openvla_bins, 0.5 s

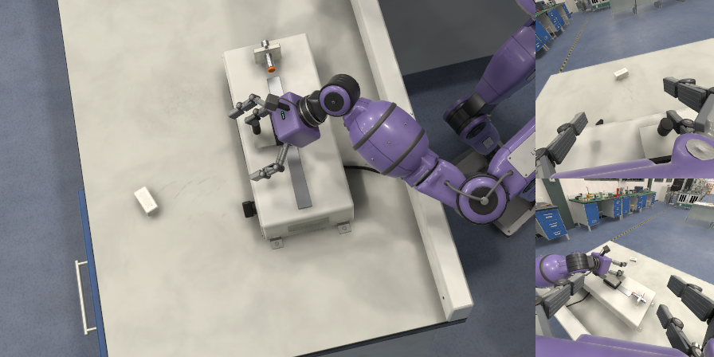R 115 -417 1735, -55 80 24, -65 -59 48, 128. L -46 -63 1866, -75 40 52, -21 -90 39, 128. Camera 1831, -8 -39 -92

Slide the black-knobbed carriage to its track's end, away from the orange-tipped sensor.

128 128 128 128 128 128 255 134 155 116 128 128 128 255
